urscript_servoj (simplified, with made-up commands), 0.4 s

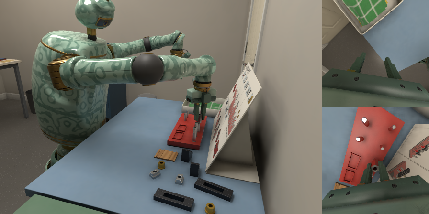R joints 116 26 -102 80 -111 101 -92, 605 -138 68, 0 0 -100, 91 41 0, 19. L joints 116 50 -86 107 142 -123 37, 514 236 144, 0 -1 -100, -90 -44 0, 55. Torso joints 184. Base. Camera 467 -986 430, -2 93 -36, 100 3 2
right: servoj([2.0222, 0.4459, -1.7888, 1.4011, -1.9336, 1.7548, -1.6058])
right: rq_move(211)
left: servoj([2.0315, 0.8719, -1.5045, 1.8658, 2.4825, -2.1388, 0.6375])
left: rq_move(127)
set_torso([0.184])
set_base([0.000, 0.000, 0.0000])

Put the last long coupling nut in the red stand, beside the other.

right: servoj([2.0069, 0.4474, -1.7903, 1.4046, -1.9401, 1.7401, -1.5947])
right: rq_move(254)
set_base([0.000, 0.000, 0.0001])
